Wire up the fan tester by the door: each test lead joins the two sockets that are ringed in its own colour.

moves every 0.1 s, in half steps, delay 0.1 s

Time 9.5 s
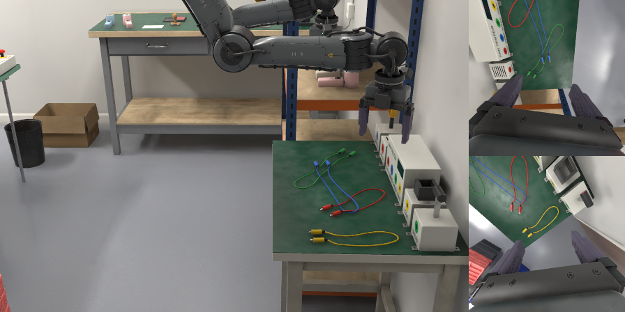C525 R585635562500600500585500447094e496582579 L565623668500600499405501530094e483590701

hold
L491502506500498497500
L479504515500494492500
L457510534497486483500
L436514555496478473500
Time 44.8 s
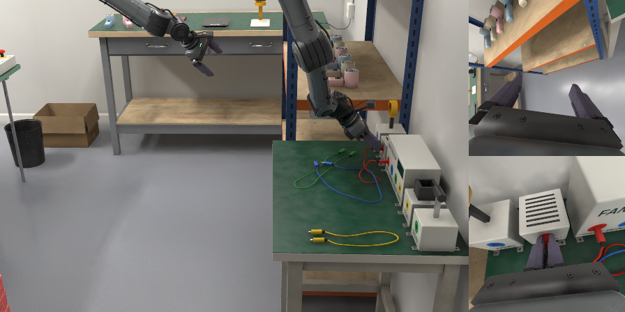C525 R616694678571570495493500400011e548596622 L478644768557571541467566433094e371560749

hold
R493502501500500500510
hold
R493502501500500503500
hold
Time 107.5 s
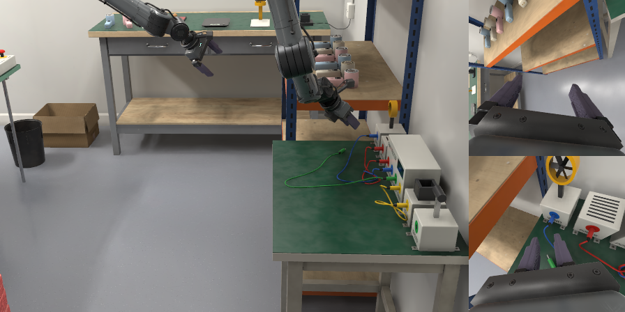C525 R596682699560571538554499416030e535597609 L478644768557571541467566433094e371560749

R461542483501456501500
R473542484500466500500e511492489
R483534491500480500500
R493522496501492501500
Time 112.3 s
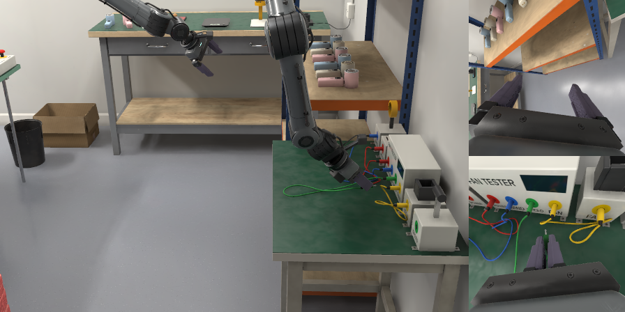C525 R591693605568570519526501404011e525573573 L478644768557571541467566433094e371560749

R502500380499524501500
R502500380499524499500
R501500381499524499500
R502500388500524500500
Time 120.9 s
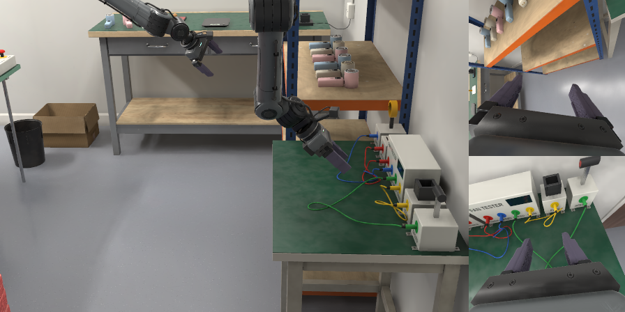C525 R571670595571571495493499400060e516556561 L478644768557571541467566433094e371560749

done
